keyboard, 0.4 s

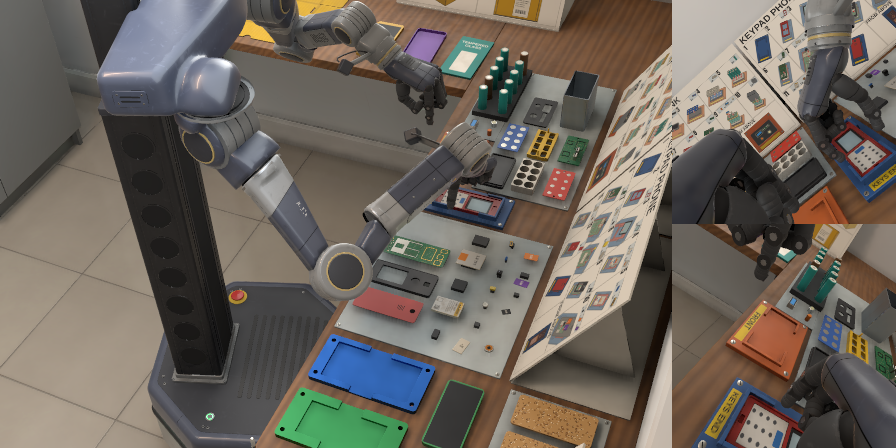R 160 1191 1333, -14 99 7, 41 0 91, 38, tips 14 9 125, 14 80 126, 6 43 74, -10 40 66, -22 39 59. L 115 1116 1463, 27 95 -16, -81 32 50, 0, tips 21 -44 80, 18 -48 124, 6 -44 74, -10 -40 66, -22 -38 59. Base. Camera 1992, -4 69 72, 100 6 0

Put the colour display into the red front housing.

R> d14 r7 s13 x14 thumb 1 7 -1 index 0 -4 0
